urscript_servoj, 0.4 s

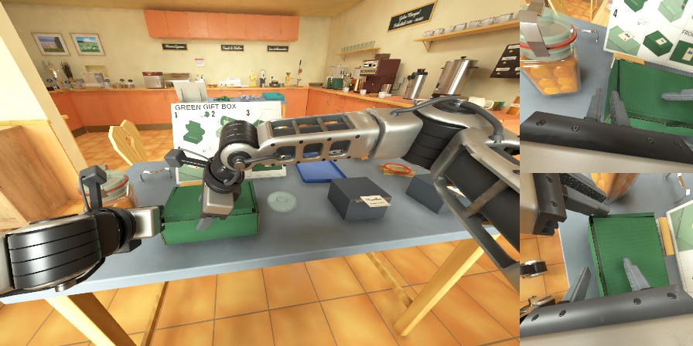R joints 105 24 -97 106 -96 58 -5, 459 40 909, 34 40 -85, 93 -5 35, 59. L joints 85 53 -89 136 -153 81 84, 477 153 909, 85 -6 -52, -6 -100 0, 15. Torso joints 282. Base. Head -12 29. Camera 128 -19 1182, 85 -19 -49, -21 -98 0
servoj([1.8297, 0.4156, -1.6995, 1.8476, -1.6758, 1.0182, -0.0833]) # right
rq_move(117) # right
servoj([1.4830, 0.9259, -1.5569, 2.3706, -2.6651, 1.4061, 1.4738]) # left
rq_move(220) # left
set_torso([0.282])
set_base([0.000, 0.000, 0.0000])
set_head([-0.2142, 0.5095])

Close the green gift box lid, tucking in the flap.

servoj([1.8030, 0.4129, -1.7147, 1.8469, -1.6929, 1.0022, -0.0762]) # right
rq_move(118) # right
servoj([1.4805, 0.9228, -1.5617, 2.3637, -2.6581, 1.4045, 1.4695]) # left
